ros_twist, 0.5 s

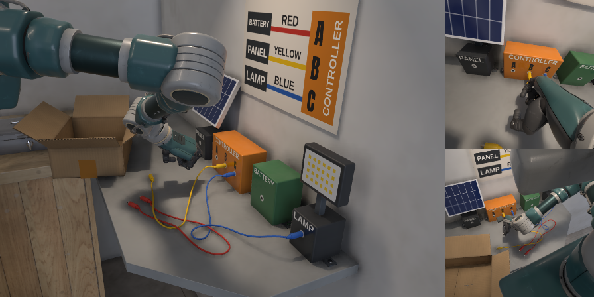R 475 -12 973, 12 42 -90, 93 -37 -4, 17, tips 17 25 106, 17 69 108, 7 44 74, -10 40 66, -21 39 60. Base. Camera 88 -869 1410, 48 79 -38, 86 -51 3

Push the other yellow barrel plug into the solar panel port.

twist: {linear: {x: -0.021, y: 0.015, z: -0.002}, angular: {x: 0.02, y: -0.01, z: 0.34}}
gripper: {position: 0.017}
thumb: {thumb_x: 0.000, thumb_y: 0.000, thumb_z: 0.000}
index: {index_x: 0.000, index_y: 0.000, index_z: 0.000}
middle: {middle_x: 0.000, middle_y: 0.000, middle_z: 0.000}
ring: {ring_x: 0.000, ring_y: 0.000, ring_z: 0.000}
little: {little_x: 0.000, little_y: 0.000, little_z: 0.000}
cmd_vel: {linear: {x: 0.000, y: 0.000}, angular: {z: 0.000}}
